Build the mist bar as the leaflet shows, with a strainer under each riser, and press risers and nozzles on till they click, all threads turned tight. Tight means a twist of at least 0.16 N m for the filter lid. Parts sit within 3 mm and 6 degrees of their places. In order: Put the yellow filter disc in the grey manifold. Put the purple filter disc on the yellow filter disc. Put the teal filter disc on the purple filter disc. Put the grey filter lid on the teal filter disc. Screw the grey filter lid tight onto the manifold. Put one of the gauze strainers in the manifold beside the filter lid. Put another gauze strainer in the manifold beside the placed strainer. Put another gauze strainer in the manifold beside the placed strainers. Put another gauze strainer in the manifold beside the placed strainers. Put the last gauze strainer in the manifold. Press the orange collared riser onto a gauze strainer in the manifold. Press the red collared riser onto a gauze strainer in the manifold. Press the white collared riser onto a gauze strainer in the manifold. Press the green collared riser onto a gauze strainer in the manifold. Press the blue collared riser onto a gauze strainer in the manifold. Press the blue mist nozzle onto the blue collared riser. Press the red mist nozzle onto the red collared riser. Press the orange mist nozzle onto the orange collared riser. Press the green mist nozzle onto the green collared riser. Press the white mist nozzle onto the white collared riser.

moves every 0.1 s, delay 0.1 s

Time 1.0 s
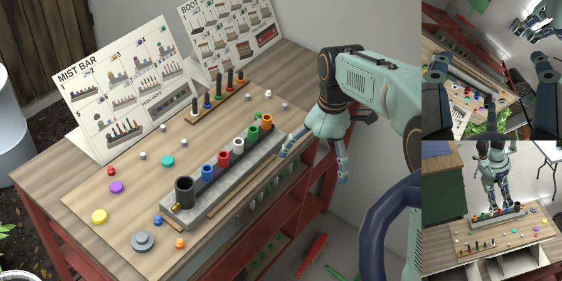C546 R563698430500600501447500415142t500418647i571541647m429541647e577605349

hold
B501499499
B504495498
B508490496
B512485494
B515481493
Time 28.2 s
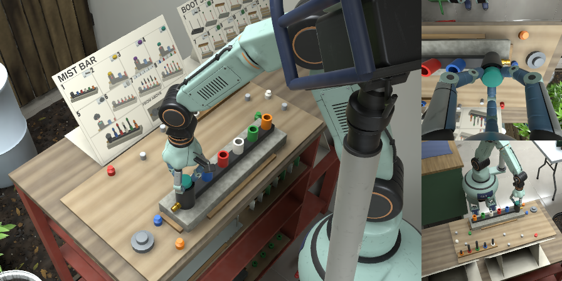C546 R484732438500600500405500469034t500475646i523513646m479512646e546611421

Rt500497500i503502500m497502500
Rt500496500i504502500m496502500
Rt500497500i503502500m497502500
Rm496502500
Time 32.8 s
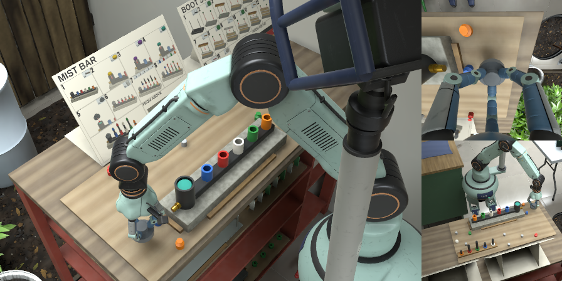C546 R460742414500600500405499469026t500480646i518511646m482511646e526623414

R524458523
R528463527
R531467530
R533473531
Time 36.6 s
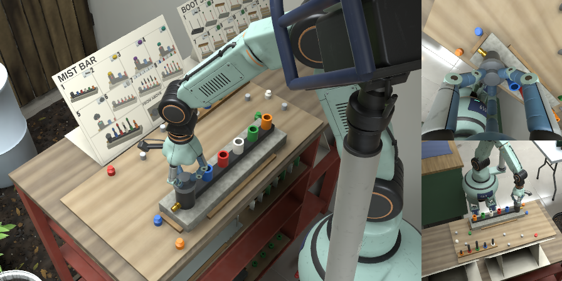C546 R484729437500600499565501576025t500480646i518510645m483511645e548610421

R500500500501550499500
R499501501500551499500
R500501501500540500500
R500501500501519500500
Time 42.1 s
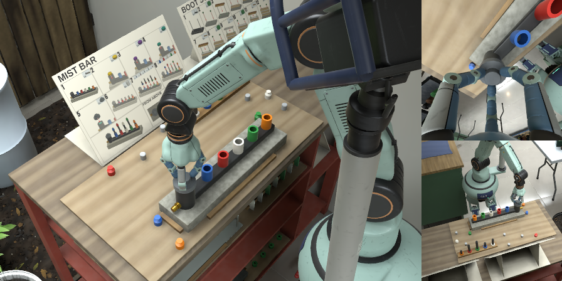C546 R484729437500600500587500451030t500478647i521512647m481511647e548610421

Rt500501499i498499499m502499499
Rt500510496i489493494m512493494
Rt500518492i480488488m521488487
Rt500522490i474485484m527485483
hold
R500501500t500520490
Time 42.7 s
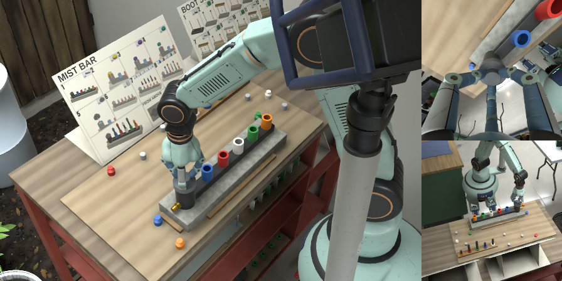C546 R484729437500600500587500451024t500481646i519511646m483510646e548610421

hold
Rm525485484
R501502500500512500500
R501501500500534500500
R500501500500549500500
R500501500500554500500
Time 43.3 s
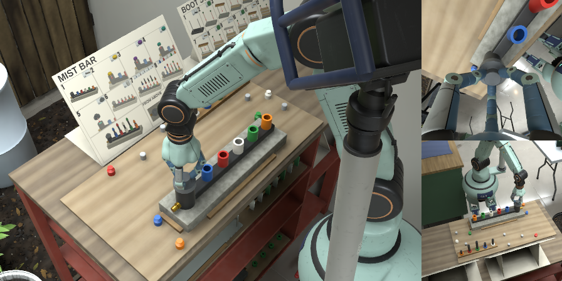C546 R484729437500600500567500426024t500481646i519511646m483510646e548610421

R501501500500556500500
R501501499500556500500
R500501499500555500500
R500501499500555500500
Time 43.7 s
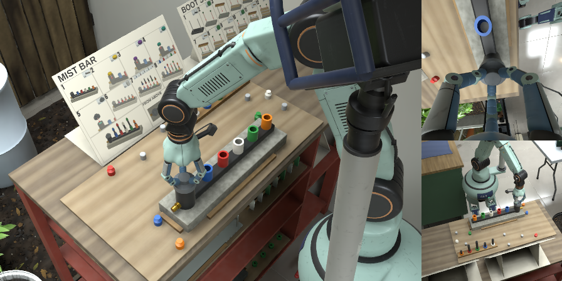C546 R484729438500600500491500400024t500481646i519511646m483510646e548610421

R500501499500555500500
R500501498500555500500
R499501498500554500500
R499501498500555500500t500521489i475487485m525487485
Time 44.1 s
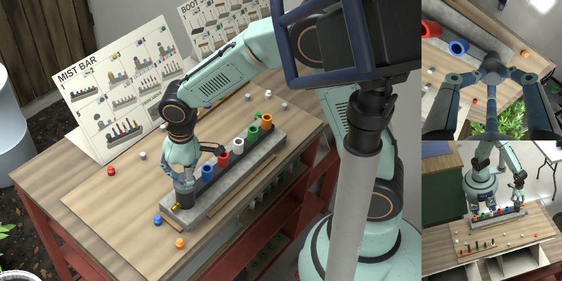C546 R484730438500600500421500438024t500481646i519511646m483509646e548610421

R499501498500555500500
R498501499500555500500
R498500499500555500500
R498500499500555500500
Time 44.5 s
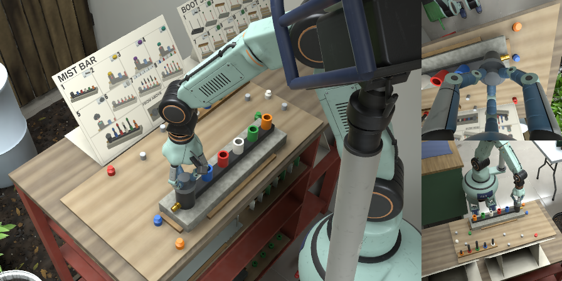C546 R485730437500600500401500516024t500481646i519511646m483509646e548610421

R498501499500555500500
R498501499501555500500
R497501499501555500500
R497500500500555501500
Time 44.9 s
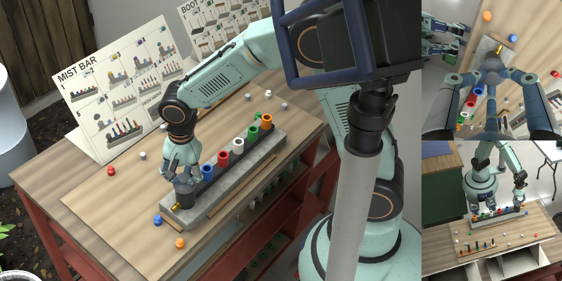C546 R485730437501600500444500583024t500481646i518511646m483509646e548610421

R498500500500556501500
R498501500501556500500
R498501501501555500500
R498500501500554501500
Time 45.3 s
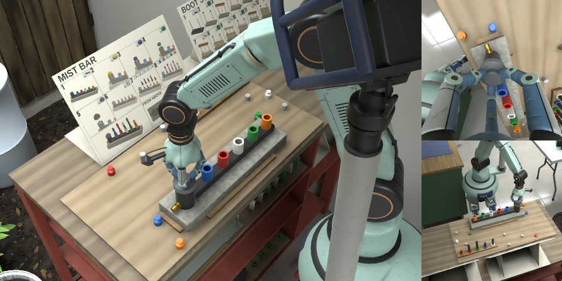C546 R484730437501600500523500597024t500481646i518511646m483510646e548610421

R498501501500555501500
R499501501501555500500
R499501501501555500500
R499501501500555500500
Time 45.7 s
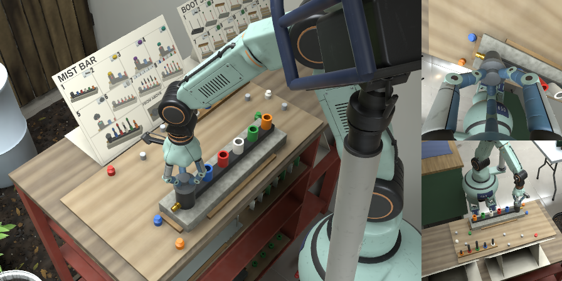C546 R484730437500600500586500550024t500481646i518511646m483510646e548610421

R499500501500543500500
R500500501501522500500
hold
R500500501500500500500
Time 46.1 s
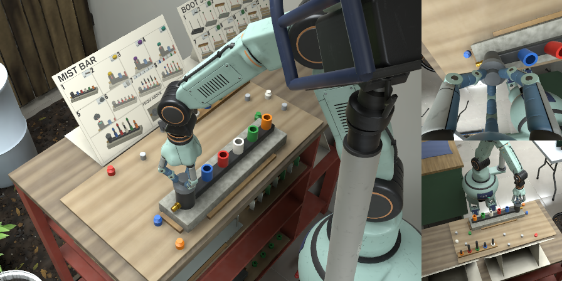C546 R484730437500600500600500503024t500481646i518511646m483510646e548610421

Ri476486486m526488485
hold
Rt500511495i487492494m514493493
Rt500499500i499500500m500499500
Rt500498500i502501500m498501500
Rt500496500i503502500m497502500
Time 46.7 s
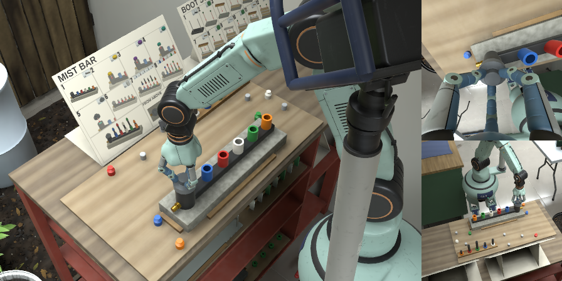C546 R484730437500600500600500503028t500479646i520512646m481510646e548610421

R500501500t500493500i506503500m495503500
Rt500493500m495504500
Ri503501500m494504500
Rm496503500
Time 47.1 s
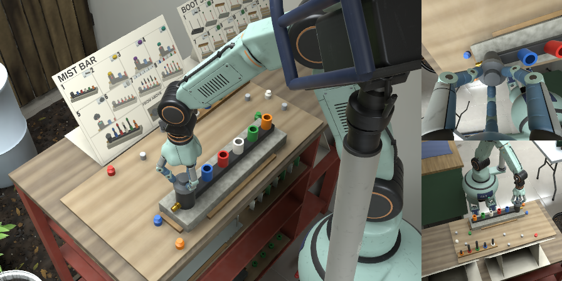C546 R484730437500600500600500503041t500472646i525515646m476514646e548610421

R500499500500496500500m499501500
R501499501500488500500m501499500
R502499501500476500500
R501499500500461500500
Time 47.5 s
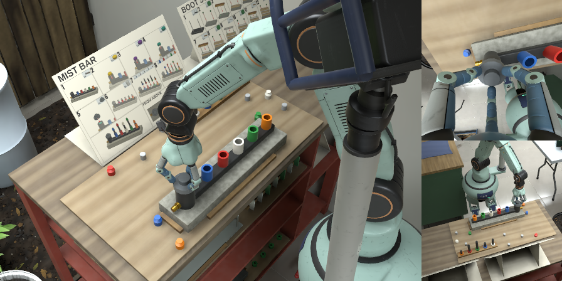C546 R484730437500600500598500522042t500471646i525515646m475514646e548610421

R500499500500451500500
R500500500499448500500
R500500500499448500500
R500500500500448500500
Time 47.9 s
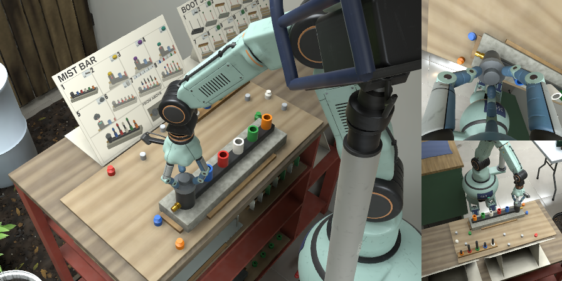C546 R484730437500600500556500583041t500471646i525515646m475514646e548610421

R500500500500448500500
R500500500499448500500
R500500500499448500500
R500500500500448500500
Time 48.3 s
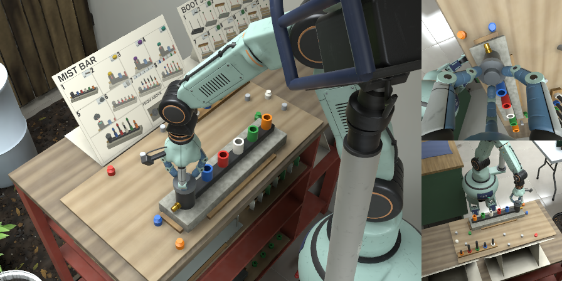C546 R484730437500600500482500598041t500471646i525515646m475514646e548610421

R500500500500448500500
R500500500500448500500
R500500501499448500500
R500500500499447500500
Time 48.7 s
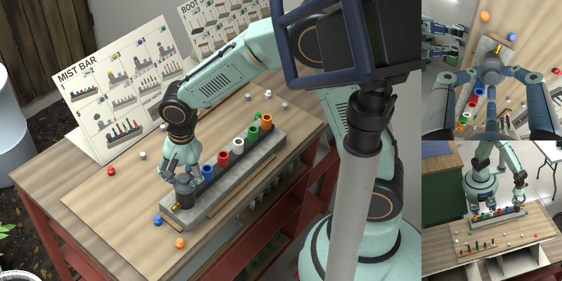C546 R485730437500600500418500558041t500471646i525515646m475514646e548610421

R500500500500448500500
R500500500500448500500
R500500500500448500500
R500500500500448500500
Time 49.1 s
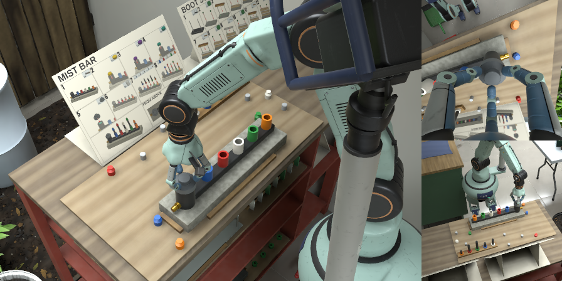C546 R485730437500600500401500483041t500471646i525515646m475514646e548610421

R500500500500448500500
R500500500500448500500
R500500500500448500500
R500500500500448500500
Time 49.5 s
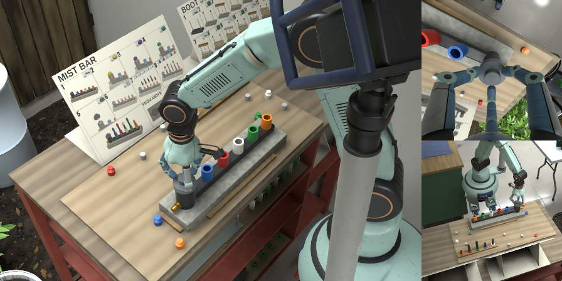C546 R484730437500600500442500419041t500471646i525515646m475514646e549610421

R500500500500448500500
R500500500500448500500
R500500500500448499500
R500500500500448499500
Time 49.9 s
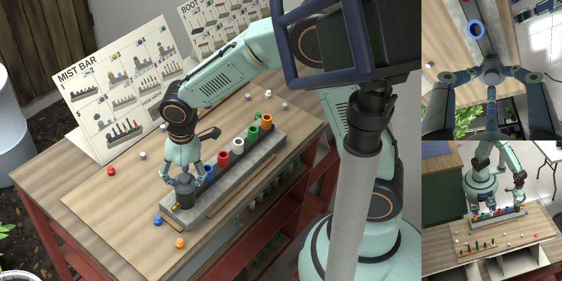C546 R485730437500600500516500401041t500471646i525515646m475514646e548610421

R499500500500448500500
R500500500499448501500
R500500500499455500500
R500501500500468500500
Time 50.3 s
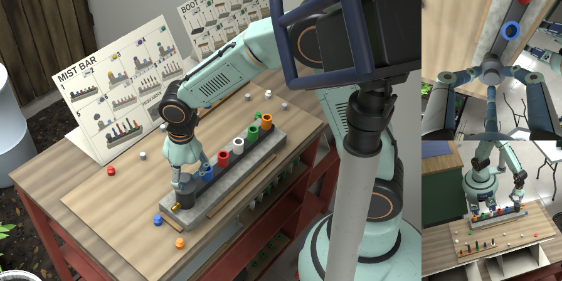C546 R484730437500600500578500438041t500471646i525515646m475514646e548610421

R500501500500482500500
hold
R500500500
hold
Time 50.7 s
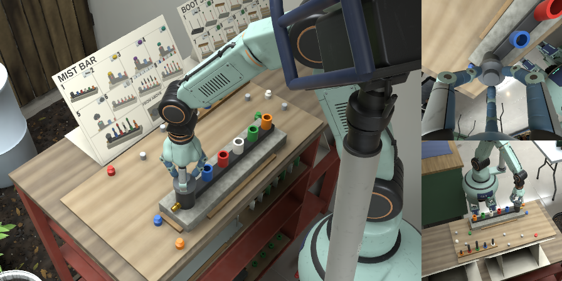C546 R484730437500600500587500451041t500471646i525515646m475514646e548610421

hold
Rt500510500i491495500m509495500
Rt500504499i494496498m506497498
Rt500502500i498498500m503499500
Rt500499500i497498500
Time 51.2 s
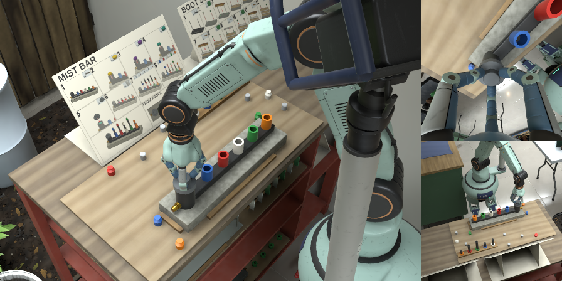C546 R484730437500600500587500451031t500476646i520511646m480512646e548610421

Rt500498501i498499501m499501501
Ri497498501
Rt500504499i495497498m506497498
Rt500513495i485492492m516491492
Rt500520491i477487485m524486486
Rt500516492i479488486m521487487
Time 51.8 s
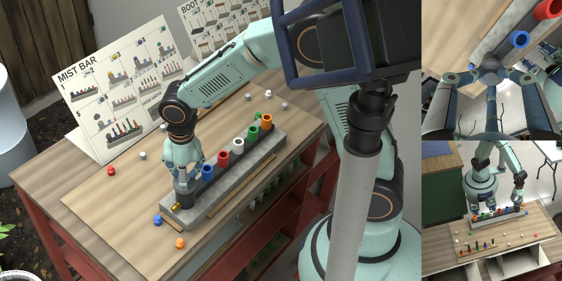C546 R485730437500600500587500451026t500478645i517510646m482511645e548610421

R500501500t500511495i484491490m516490491
Rt500511495i483490490
Rt500512495m517490491
R499501500t500513494i481490489m518489490
Rt500514494i481489489
Rt500515493i479488488m520488488
R500501500500512500500t500517492i477487486m522486486
R500501500500534500500i477487485m523486486
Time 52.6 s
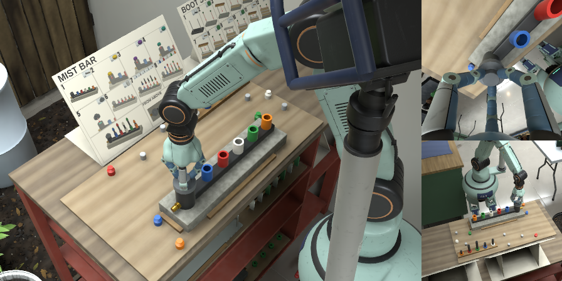C546 R485730437500600500583500445025t500479645i517509645m482511645e548610421

R500501500501549500500
R499501500501554500500
R499501500500555500500
R500501501500555500500
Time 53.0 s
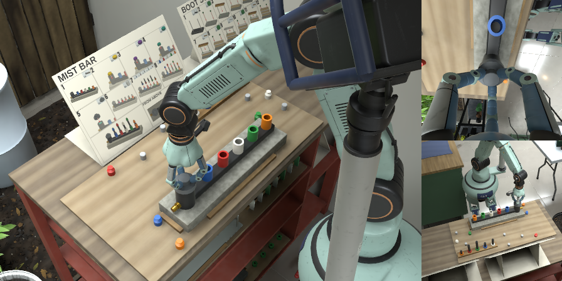C546 R484730437500600500522500402025t500479645i517509645m483511645e548610421

R500501501500556500500
R500501501500555500500
R500501501500555500500
R500501501500555499500
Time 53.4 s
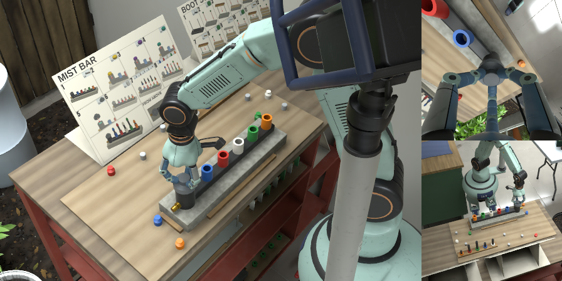C546 R484730437499600500443500418025t500479645i517509645m483511645e548610421

R500501501500554499500
R500501501500554500500
R501501501501555500500
R501501501501555500500i476488485m521485486
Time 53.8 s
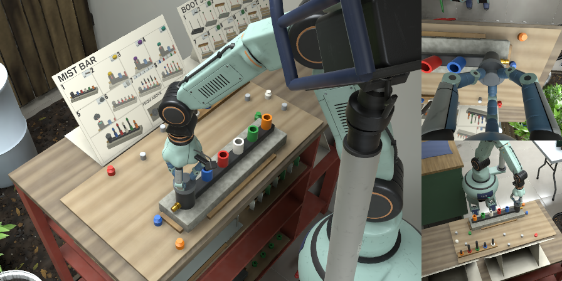C546 R484730437500600500401500485025t500479645i517509645m483512645e548610421

R501501501500556500500
R501501501500555500500
R501501501500555500500
R501501501500555500500
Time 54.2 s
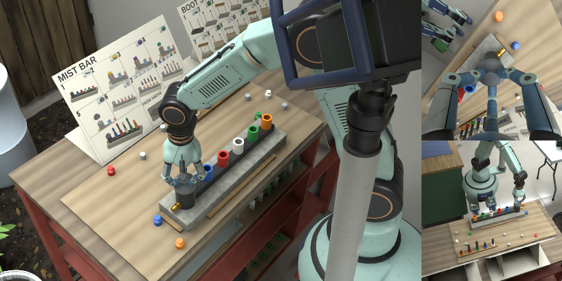C546 R484730437500600500422500562025t500479645i517509645m483511645e548610421

R501501501500556500500
R501501501500556499500
R501501500500554499500
R501501500500555500500
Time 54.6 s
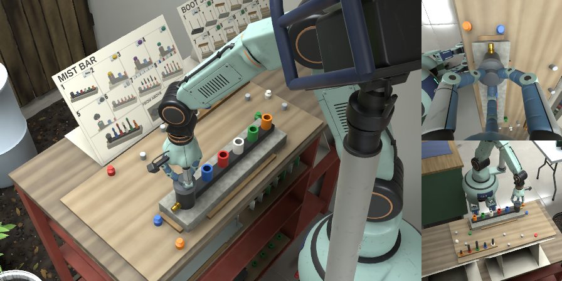C546 R484731437500600500492500600025t500479645i517509645m483511645e548611421

R501501500501555500500
R501501500501555500500
R501501500500555500500
R501500500500555500500
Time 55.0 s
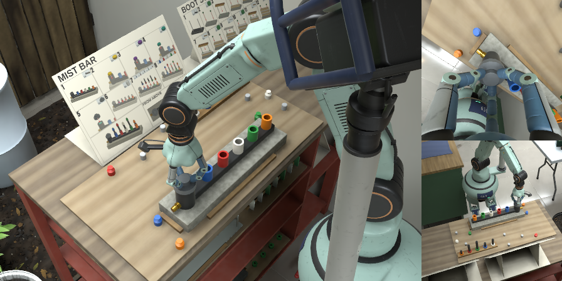C546 R484731438499600500568500573025t500479645i517509645m483511645e548610421

R500501500500554499500t500517491i476489486
R500501499500555500500
R500501499501542500500
R500501500500521500500
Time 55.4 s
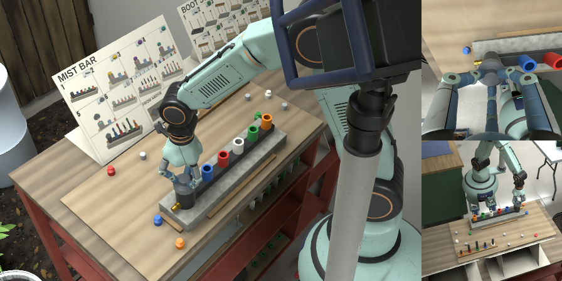C546 R484731437500600500600500507025t500479645i517510645m482511645e548610421

R500500500500506500500
hold
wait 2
Rt500509496i487494494m512492494
Rt500499500i499500500m501500500
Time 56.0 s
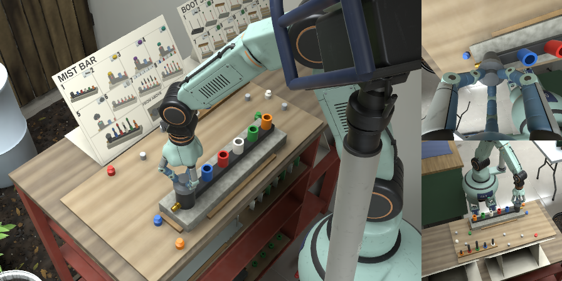C546 R484731437500600500600500502027t500477645i517510646m481511646e548610421

Rt500498500i502501500m498501500
Rt500496500i503502500m497502500
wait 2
Ri503502500m498501500
Rt500499501i504502501m498501501
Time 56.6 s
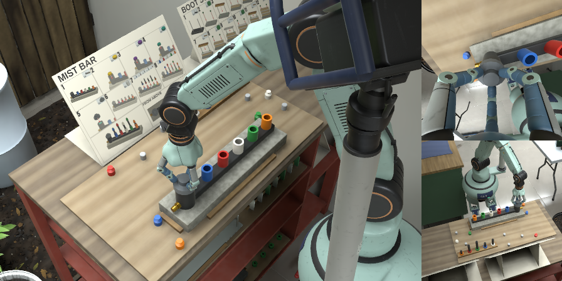C546 R484731437500600500600500502034t500474645i520512646m479513645e548610421

R500500500500496500500t500498501i504502501m497501501
R500499499500488500500t500498501
R500499499500475500500
R500499499500461500500
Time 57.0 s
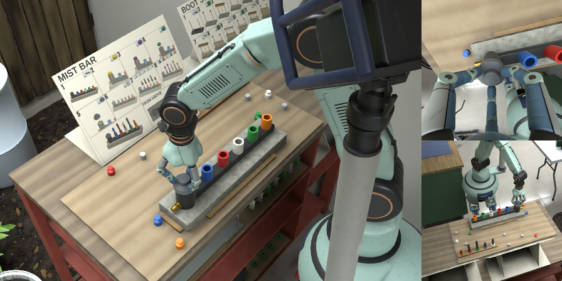C546 R484731437500600500598500522039t500472646i524514646m476514646e548610421

R500500500500452500500
R500500500500448500500
R500500500499448500500
R500500500499448500500
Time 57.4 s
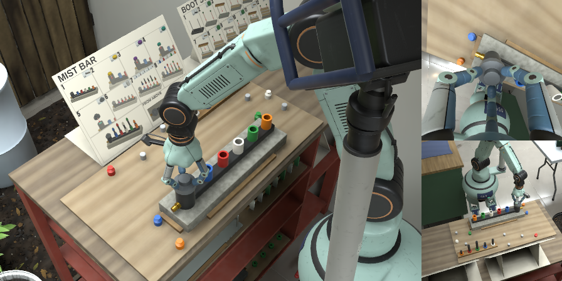C546 R484730437500600500557500582039t500472646i524514646m476514646e548610421

R500500500500448500500
R500500500500448500500
R500500500500448500500
R500500500500447500500
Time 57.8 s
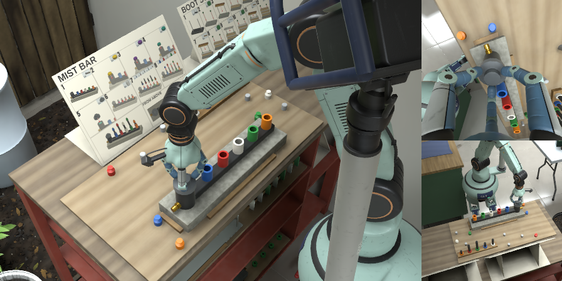C546 R484730437500600500483500599039t500472646i524514646m476514646e548610421

R500500500500447500500
R500500500500448500500
R500500500500448500500
R500500500499448499500
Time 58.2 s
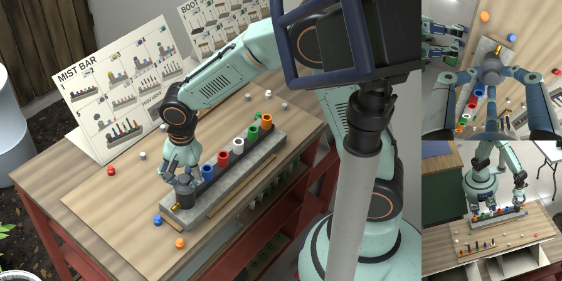C546 R484730437499600500418499558039t500472646i524514646m476514646e548610421

R500500500499448499500
R500500500500447500500
R500500500500448500500
R500500500500448500500
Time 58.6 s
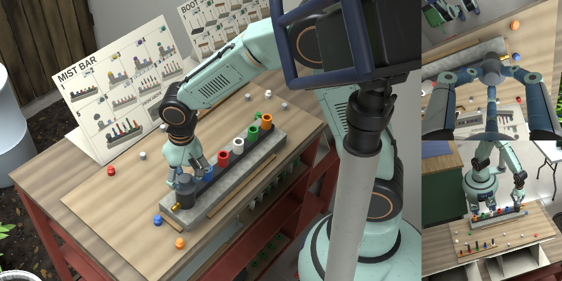C546 R485730437500600500401500483039t500472646i524514646m476514646e548610421

R500500500500448500500
R500500500500447500500
R500500500499448500500
R500500500499449500500
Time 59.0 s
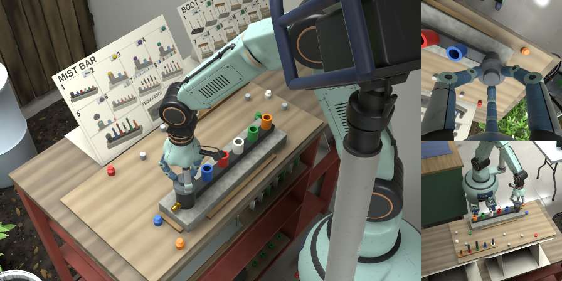C546 R484730437500600500442500419039t500472646i524514646m476514646e548610421

R500500500500448500500
R500500500500447500500
R500500500500448500500
R500500500500449500500
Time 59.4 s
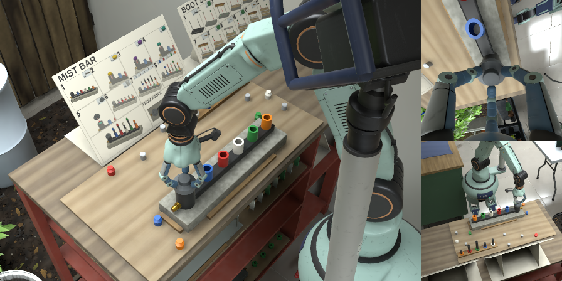C546 R484730437500600500516500401039t500472646i524514646m476514646e548610421

R500500500500449500500
R500500500500448500500
R500500500500455500500
R500501500500469500500
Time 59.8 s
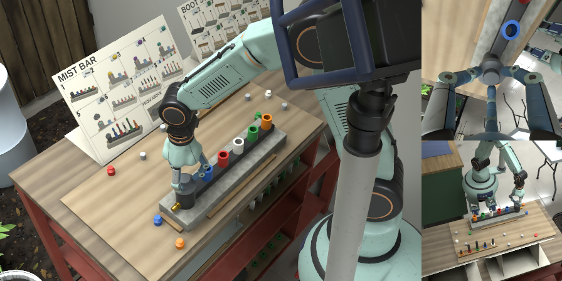C546 R484730437500600500578500437039t500472646i524514646m476514646e548610421

R500501500499482500500
hold
hold
R500500500500500500500
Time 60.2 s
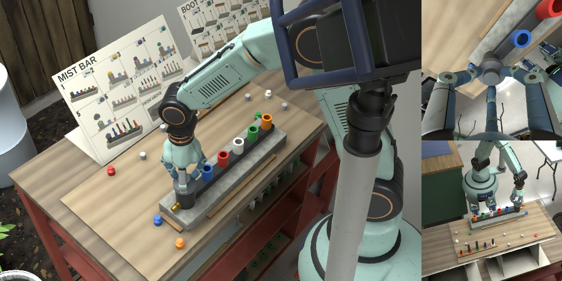C546 R484731437500600500587500451039t500472646i524514646m476514646e548610421

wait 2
Rt500509500i496498500m504498500
hold
Rt500504500i496498500
Rt500499500i496497500m504498500
Ri496497500m504498500
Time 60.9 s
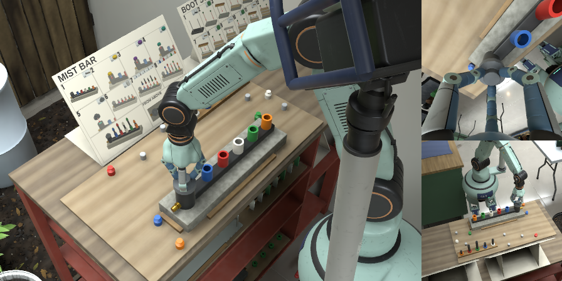C546 R484731437500600500587500451030t500477647i520512647m480512646e548610421

Rm504498500
Rt500506498i494497498m505497498
Rt500515494i484492492m514492492
Rt500522490i476487485m523487485
Rt500522489i475486483m524486484
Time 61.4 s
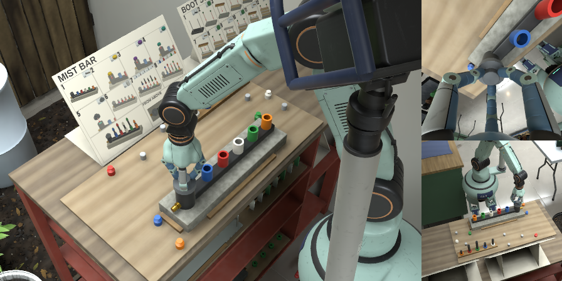C546 R484731437500600500587500451026t500478646i518510646m483510646e548610421

R500501500i476486484
Rt500520490
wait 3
R500501500
R500501500500512500500
R500501500500534500500
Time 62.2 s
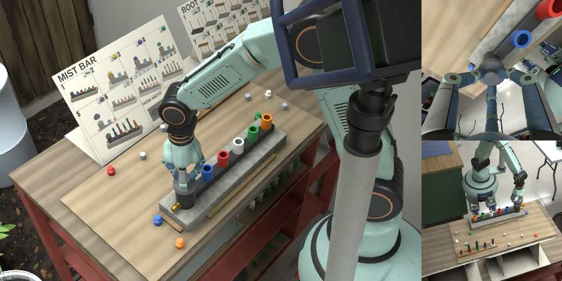C546 R484731437500600500584500445025t500479646i517510646m483511645e548610421

R500501500501549500500
R500501500501555500500
R500501500500556500500
R500501500500555500500
